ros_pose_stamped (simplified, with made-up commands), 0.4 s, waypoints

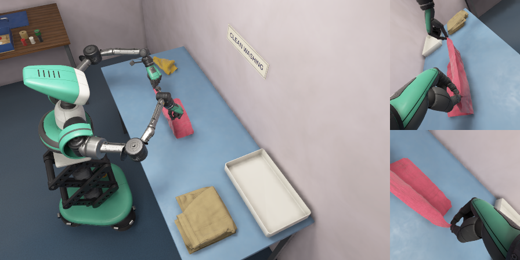R 582 -145 998, -24 -3 -97, 97 7 -24, 0, tips 13 44 122, 16 54 124, 7 45 63, -10 43 56, -22 42 51. L 575 165 998, 0 0 -100, -19 98 0, 0, tips 16 -42 123, 17 -55 124, 6 -45 63, -10 -43 56, -22 -42 51. Base. Camera 178 -1249 2320, 28 57 -77, 91 -42 2
right_pose: {position: {x: 0.5820, y: -0.1452, z: 0.9985}, orientation: {x: -0.675, y: -0.727, z: 0.093, w: 0.081}}
right_gripper: {position: 0.0000}
right_thumb: {thumb_x: 0.0134, thumb_y: 0.0435, thumb_z: 0.1219}
right_index: {index_x: 0.0165, index_y: 0.0537, index_z: 0.1243}
right_middle: {middle_x: 0.0069, middle_y: 0.0452, middle_z: 0.0629}
right_ring: {ring_x: -0.0105, ring_y: 0.0428, ring_z: 0.0559}
right_little: {little_x: -0.0221, little_y: 0.0418, little_z: 0.0508}
left_pose: {position: {x: 0.5746, y: 0.1649, z: 0.9981}, orientation: {x: 0.093, y: -0.996, z: -0.001, w: 0.001}}
left_gripper: {position: 0.0000}
left_thumb: {thumb_x: 0.0157, thumb_y: -0.0417, thumb_z: 0.1230}
left_index: {index_x: 0.0165, index_y: -0.0552, index_z: 0.1244}
left_middle: {middle_x: 0.0063, middle_y: -0.0453, middle_z: 0.0627}
left_ring: {ring_x: -0.0100, ring_y: -0.0428, ring_z: 0.0560}
left_little: {little_x: -0.0219, little_y: -0.0421, little_z: 0.0506}
base: {forward: 0.0000, left: 0.0000, turn_left: 0.000}

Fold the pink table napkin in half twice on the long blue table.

right_pose: {position: {x: 0.6011, y: -0.1456, z: 0.9991}, orientation: {x: -0.676, y: -0.727, z: 0.092, w: 0.080}}
right_gripper: {position: 0.0001}
right_thumb: {thumb_x: 0.0189, thumb_y: 0.0705, thumb_z: 0.1072}
right_index: {index_x: 0.0230, index_y: 0.0247, index_z: 0.1073}
right_ring: {ring_x: -0.0107, ring_y: 0.0430, ring_z: 0.0558}
right_little: {little_x: -0.0217, little_y: 0.0418, little_z: 0.0507}
left_pose: {position: {x: 0.5943, y: 0.1648, z: 0.9976}, orientation: {x: 0.094, y: -0.996, z: -0.001, w: -0.001}}
left_thumb: {thumb_x: 0.0196, thumb_y: -0.0717, thumb_z: 0.1069}
left_index: {index_x: 0.0224, index_y: -0.0253, index_z: 0.1074}
left_middle: {middle_x: 0.0063, middle_y: -0.0446, middle_z: 0.0628}
left_ring: {ring_x: -0.0106, ring_y: -0.0423, ring_z: 0.0556}
left_little: {little_x: -0.0215, little_y: -0.0421, little_z: 0.0505}
base: {forward: -0.0188, left: -0.0002, turn_left: -0.001}
